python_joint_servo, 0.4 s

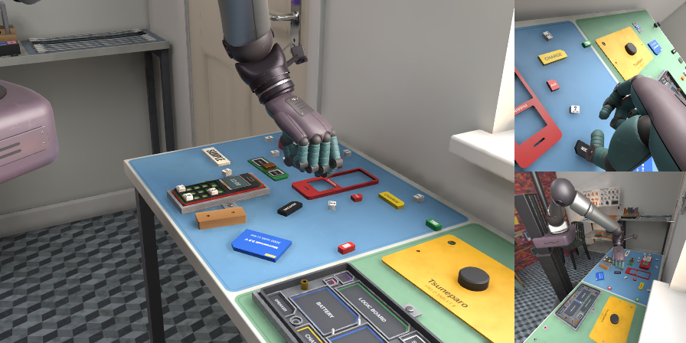R joints 55 68 51 100 80 -75 -40, 485 -246 58, 0 0 -100, -9 -100 0, 6, tips 18 31 107, 18 62 108, 6 43 74, -10 41 66, -21 39 60. Torso joints 746. Base. Camera -260 -647 450, 76 51 -41, 56 -83 0
arm.servo_j([0.955, 1.189, 0.884, 1.746, 1.396, -1.318, -0.701])
arm.gripper.move(0.006)
arm.move_thumb(0.018, 0.031, 0.107)
arm.move_index(0.018, 0.062, 0.108)
arm.move_middle(0.006, 0.043, 0.074)
arm.move_ring(-0.010, 0.041, 0.066)
arm.move_little(-0.021, 0.039, 0.060)
torso.move(0.746)
base.move(0.000, 0.000, 0.000)

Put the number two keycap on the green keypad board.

arm.servo_j([1.056, 1.191, 0.827, 1.767, 1.133, -1.025, -1.013])
arm.move_ring(-0.010, 0.041, 0.065)
arm.move_little(-0.021, 0.039, 0.059)
